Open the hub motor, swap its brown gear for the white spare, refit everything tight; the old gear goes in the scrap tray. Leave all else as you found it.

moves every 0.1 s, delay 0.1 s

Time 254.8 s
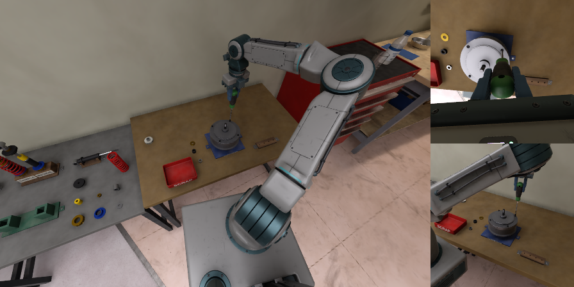C556 R520631404498600503584500554031e578561335 E488555

R500492500499557500500
R499497499500560500500
R500500499500560500500e482481495
R500500499499560500500
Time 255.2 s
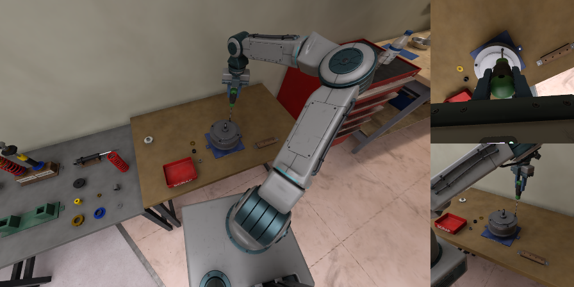C556 R520629403500600504599500484031e572553333 E488555

R500500500499561500500
R499499500499561499500
R499499499499560499500e480487498
R499499499499560500500
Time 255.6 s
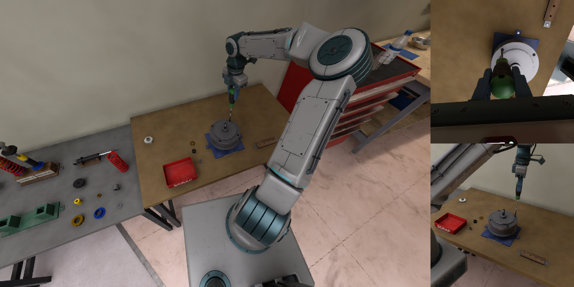C556 R520629403503600502551500414031e563546331 E488555

R500500499500560500500
R500500500500560500500e482491498
R499500500499561500500
R500500500499561500500
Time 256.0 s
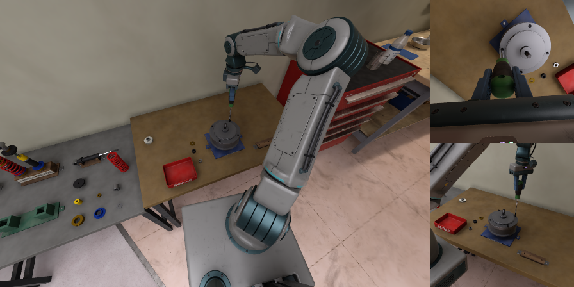C556 R519629403503600499469500405031e556541330 E488555

R500499500499560499500e485493498
R499499500500560499500
R500500500500560500500
R499500500500560500500
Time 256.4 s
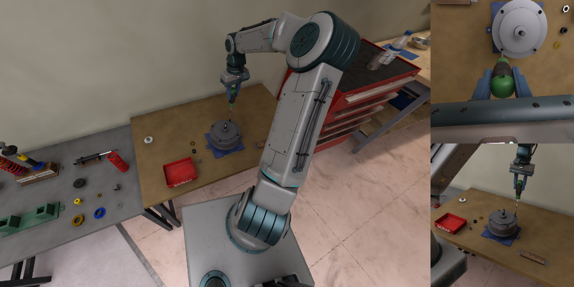C556 R519629403502600497407500463031e549539329 E488555

R499499500499560500500e488495497
R499500501499561500500
R501500501500561500500
R500499500500560500500
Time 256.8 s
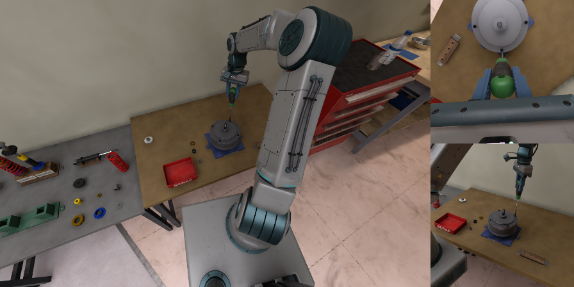C556 R519629403498600496412500547031e543536328 E488555

R500499500500560500500
R500500500500560500500e488495495
R501500500500560500500
R501500500500560500500
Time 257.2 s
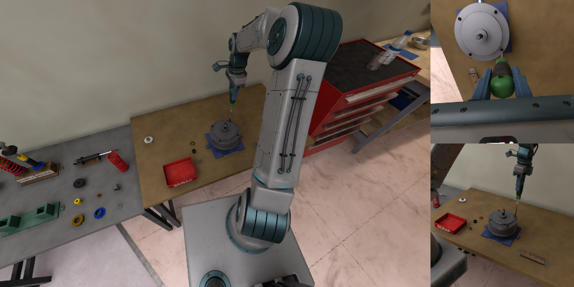C556 R519629403496600499478500598031e537534326 E488555

R500499500500561500500
R500500500499561500500
R500501500500560500500e486498497
R500503499500556499500
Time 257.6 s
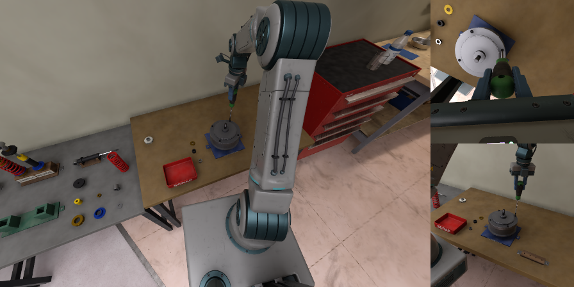C556 R519629403497600502560500580031e530532324 E488555

R501505499500536499500
R500505500500510500500
R501504500500478500500
R500502500500454500500
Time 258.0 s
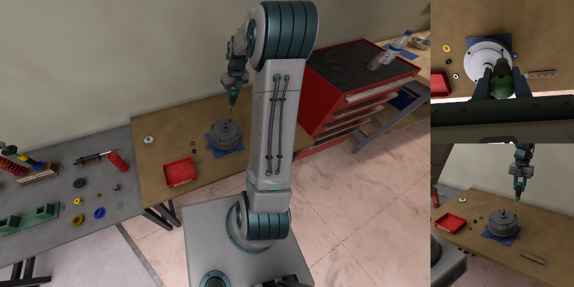C556 R519631403499600504592500540031e527532324 E488555

R500502500500441500500
R500502500500438500500e520505506
R500502500500437500500
R500502500500437500500
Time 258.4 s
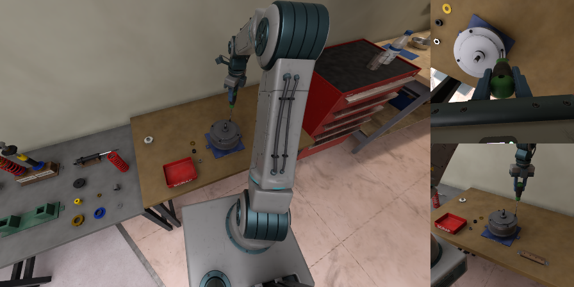C556 R519631403497600502542499591031e532533325 E488555

R500502500500437500500
R500502500500437500500
R500502500500437501500e518507507
R500502500500437501500
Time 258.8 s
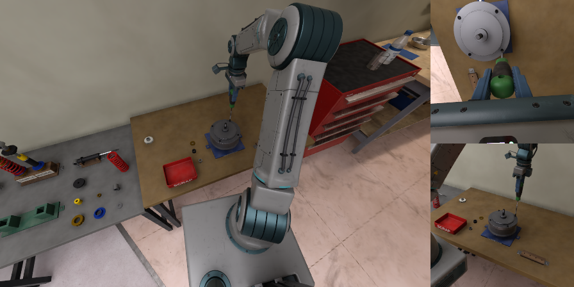C556 R519631403497600499456500590031e538535327 E488555

R500502500500438501500
R500502499500438500500e517508505
R500502499501437500500
R500502499500437501500
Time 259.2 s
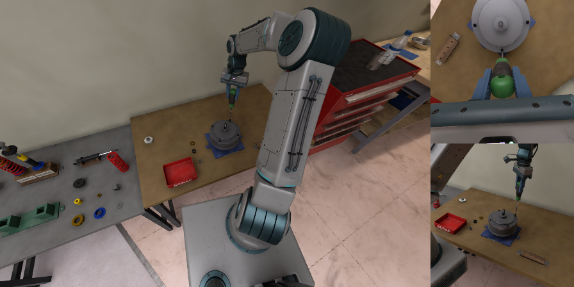C556 R519631403500600497403501524031e545538329 E488555

R501502500500437501500
R500502500500437501500
R501502500500437501500e520509504
R501502500500437501500
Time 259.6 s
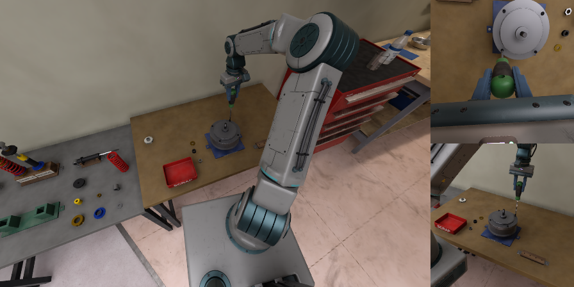C556 R519631403503600497420500440031e551540330 E488555

R501502500500437501500
R501502500500438501500e521512502
R500502500501438500500
R501502500500437501500
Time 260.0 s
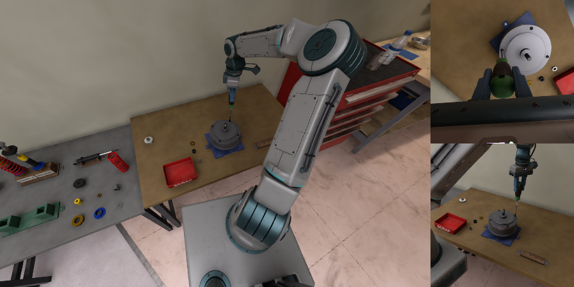C556 R519631403504600500495500400031e558544331 E488555

R501502501500437501500e524516504
R501502501500437501500
R501502501500437501500
R501502501501442501500e522520504
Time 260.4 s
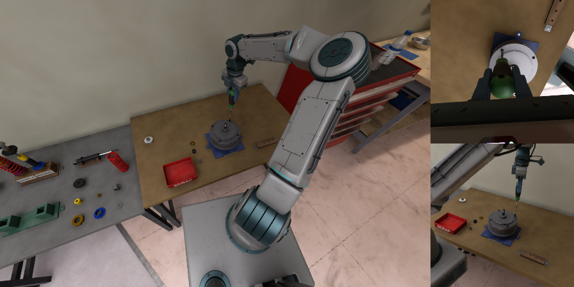C556 R520631403503600503574500433031e567549333 E488555

R501502500501462500500
R501502500500484500500
hold
hold
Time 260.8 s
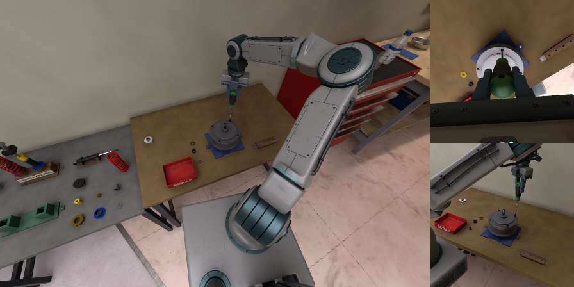C556 R520631403500600504598500482031e572554334 E488555

R501496500500508500500
R501490499499520500500
R501487497499536500500
R502488495499548500500e487481490
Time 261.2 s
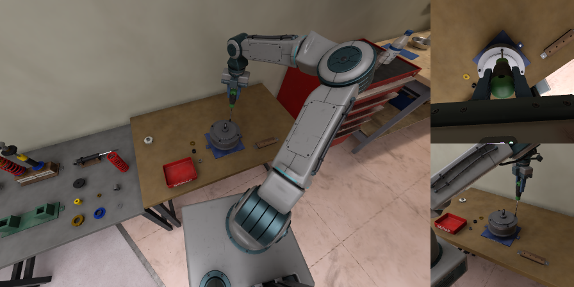C556 R520629403501600503595500470031e571552332 E488555

R504490492499555501500e488481488
R505492491498556502500
R505493490498556502500
R504494489498556501500
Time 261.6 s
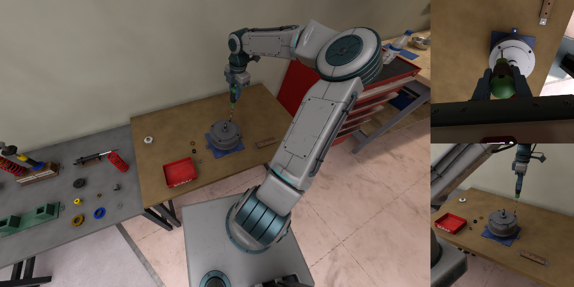C556 R521625400501600501550501413031e566544328 E488555

R504496489499557500500
R505497489499557500500e485482485
R505497489500556500500e486484485
R506498489500556500500
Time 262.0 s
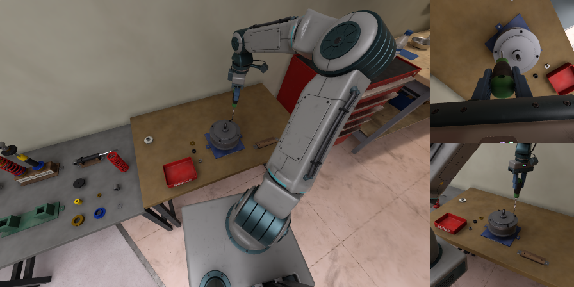C556 R523624396500600500472500404031e559536321 E488555

R505499489499557500500
R505499488499557500500
R505500489499557500500
R506500488499556500500e486490488
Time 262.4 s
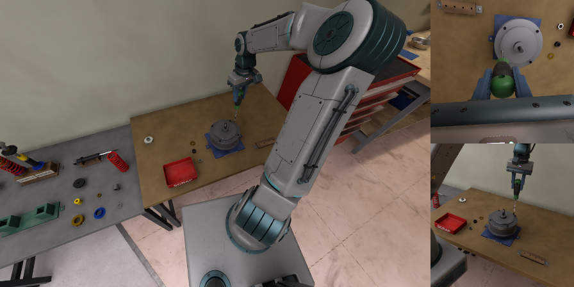C556 R525623391500600500411500455031e552530315 E488555

R505501489499556500500e488492490
R506502489499557500500e488493490
R504503489498557500500e488494492
R504504489498556501500e490494493
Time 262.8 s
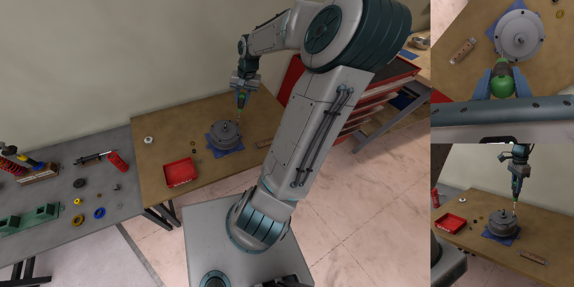C556 R528624387500600500406500534031e546526311 E488555

R504506490498556501500e491495494
R504508492499556501500e492496495
R502510494499551501500
R502510497500543501500
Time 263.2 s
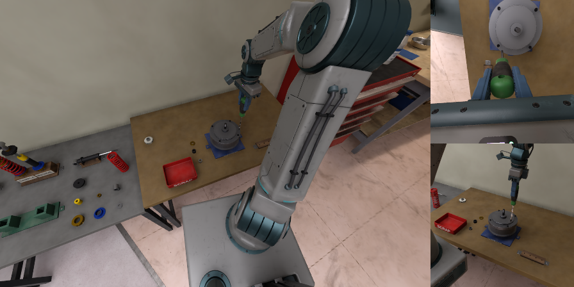C556 R529627382497600499459500591031e542524308 E488555

R501507499500526500500
R500502499500510500500
hold
hold
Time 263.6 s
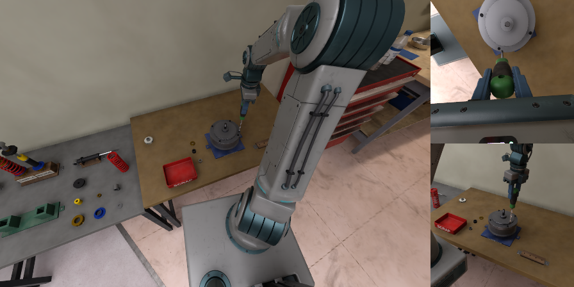C556 R530630382496600500499500600031e540524308 E488555

R498501496500493500500
R496503492500486500500
R497504493500483500500
R498504497500484500500
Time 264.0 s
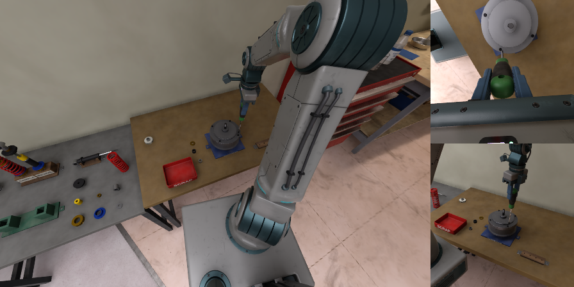C556 R529630380496600500490500599031e540524307 E488555

R500505500500490500500
R500506500500492500500
R500504499500475500500
R499502500500453500500
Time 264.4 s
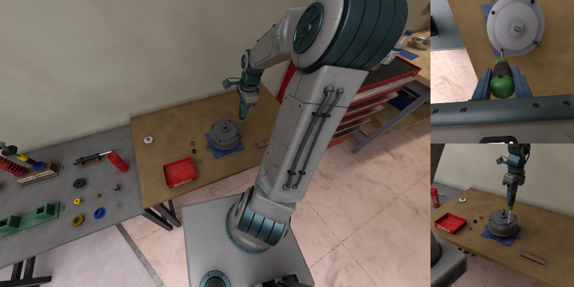C556 R529632379497600499473500596031e541524308 E488555

R499501500500440501500e515505504
R500501500500437501500
R500501499501437501500
R500501499501437501500e516504502
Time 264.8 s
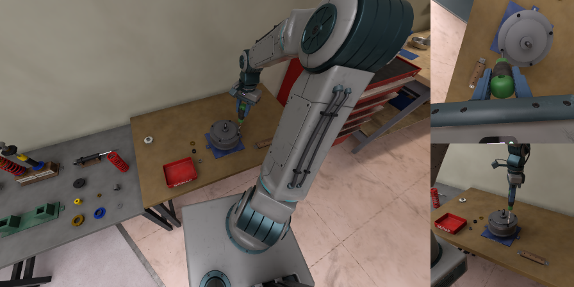C556 R528632379499600497414501551031e545526310 E488555

R500501500501437501500
R500501501500437501500
R500501500500437501500e519507502
R500501500501437501500
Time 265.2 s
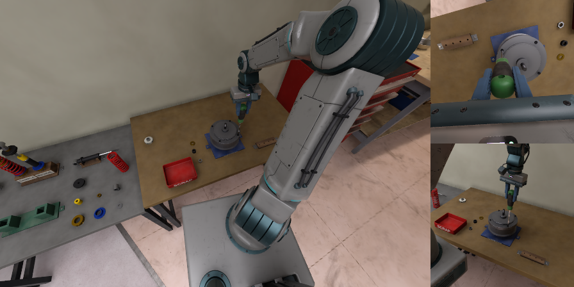C556 R529632379502600497407500464031e551527311 E488555

R500501500501437501500
R500501501500437501500e524509501
R500501501500437501500
R501501500500437502500
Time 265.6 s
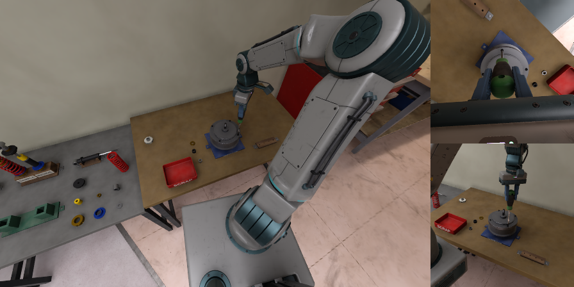C556 R529632379505600499470500405031e559530311 E488555

R500501500501438502500e530514501
R500501500501438501500
R500500501500437501500
R501500501500437502500
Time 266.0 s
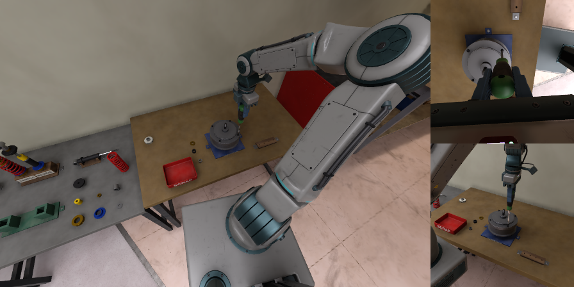C556 R529632379504600502555500417031e570535312 E488555

R500500501500437501500e535528506
R500500500501442501500
R500501500500463501500
R500501500500485501500
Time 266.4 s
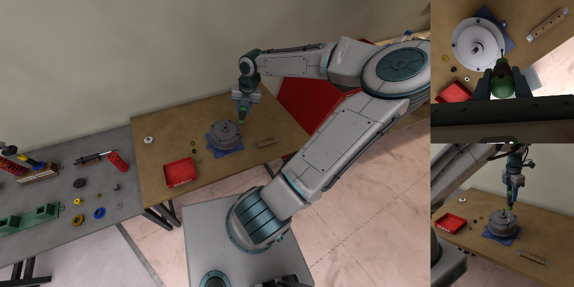C556 R529632379501600504599499490031e583545314 E488555

hold
hold
R500495500499525501500
R501491499499550501500
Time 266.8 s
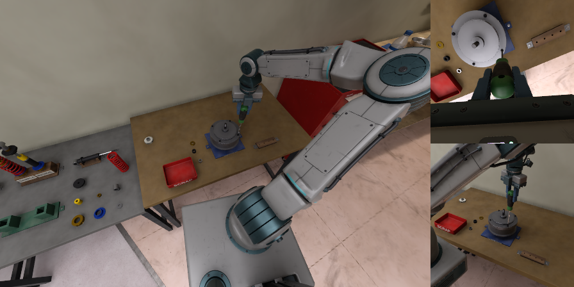C556 R530632380500600504600500503031e585547314 E488555

R499493499499562500500
R498498499499562499500e469476495
R499501500499562499500
R500500500499562499500
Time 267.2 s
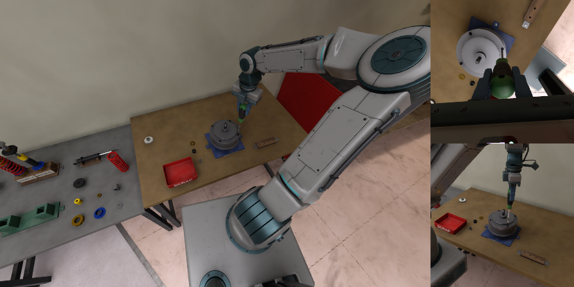C556 R529630379502600502573500432031e574537311 E488555

R500499499500562500500
R500499499500563500500e475488497
R500500500499563500500
R499500500499562500500
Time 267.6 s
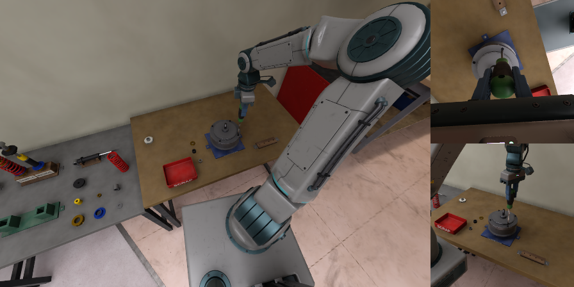C556 R529630379503600500492500400031e562530310 E488555

R499500500499562500500
R499499500499562500500e483494500
R500500500499562500500
R500500501499562500500
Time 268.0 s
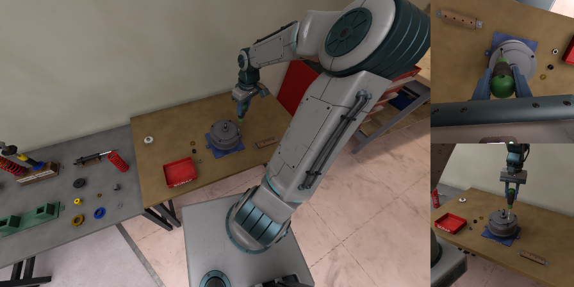C556 R529630379502600497418500443031e553527310 E488555

R499500500499563500500e486496498
R499499500500563500500
R500500500500562500500
R500500500499562500500
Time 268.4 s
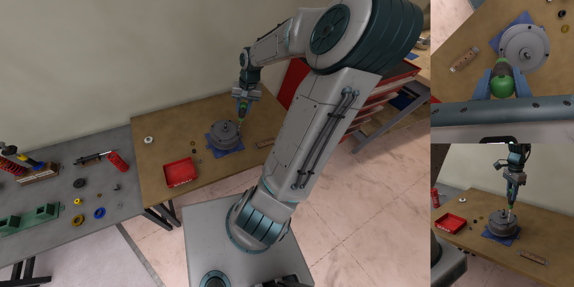C556 R529630379498600497404500529031e547525309 E488555

R500500501499562500500e490497498
R500500501499562500500
R500501500500562500500
R500502500500559500500
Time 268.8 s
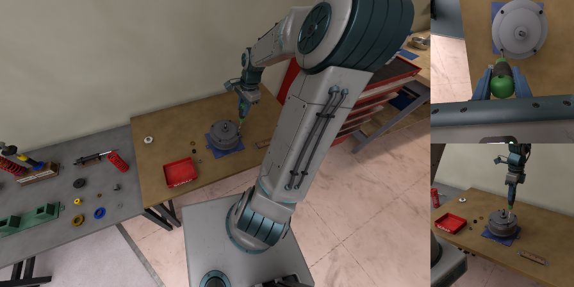C556 R529631379496600499463500593031e542524308 E488555

R500505500500538500500
R500506500500511500500
R500504500500479500500e508503504
R499502500500455500500e513504504
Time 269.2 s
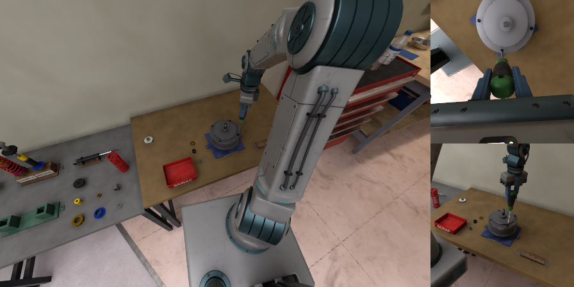C556 R529632379496600501516500599031e539524308 E488555

R500502500500443500500
R500502499500440501500
R500502499500440500500
R500502500501440500500
